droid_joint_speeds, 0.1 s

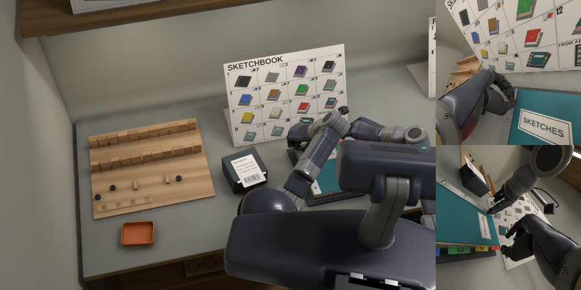R joints 2 49 -19 42 78 -61 -98, 659 26 97, 38 41 -83, 4 89 46, 9, tips 15 30 124, 15 64 126, 6 44 74, -10 40 66, -21 39 60. L joints -7 47 -16 54 -25 -93 79, 627 176 60, 0 0 -100, -47 -88 0, 13, tips 16 -33 124, 23 -61 125, 6 -61 125, -9 -40 64, -21 -39 57. Torso joints 601. Base. Camera -494 141 1422, 61 18 -77, 23 -97 -4

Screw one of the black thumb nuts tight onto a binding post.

[0.00, 0.01, 0.00, -0.02, 0.01, 0.00, -0.01, 0.91, 0.000, 0.000, 0.000, 0.000, 0.000, 0.000, 0.000, 0.000, 0.000, 0.000, 0.000, 0.000, 0.000, 0.000, 0.000, 0.57, -0.54, -0.15, 0.89, 0.72, 0.93, -2.13, 1.00, 0.000, 0.000, 0.000, 0.000, 0.000, 0.000, 0.000, 0.000, 0.000, 0.000, 0.001, -0.010, 0.001, 0.003, -0.012, 0.000, 0.000, 0.000, 0.00]
